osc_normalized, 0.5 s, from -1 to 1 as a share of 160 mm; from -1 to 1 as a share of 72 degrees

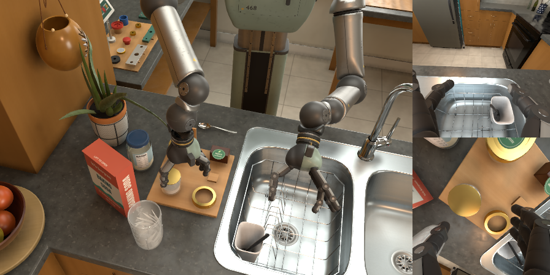R 679 -202 102, 1 -1 -100, -60 80 -1, 105, tips 0 -64 145, 23 58 147, 0 58 147, -23 58 147. L 782 100 176, 86 -17 -48, -19 -98 0, 93, tips 0 56 145, 23 -102 129, 0 -55 147, -23 -101 130. Base. Camera 1390 -50 1062, -67 -8 -74, -13 99 0

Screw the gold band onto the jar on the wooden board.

[0.059, 0.248, -0.064, -0.009, 0.012, 0.608, -0.71, 0.000, 0.021, 0.000, 0.000, 0.000, 0.000, 0.000, 0.000, 0.000, 0.000, 0.000, 0.000, 0.000, 0.000, 0.000, 0.000, 0.000, 0.000, -0.47, 0.000, 0.000, 0.000, 0.000, 0.000, 0.000, 0.000, 0.000, 0.000, 0.000, 0.000, 0.000, 0.000, 0.000, 0.000]
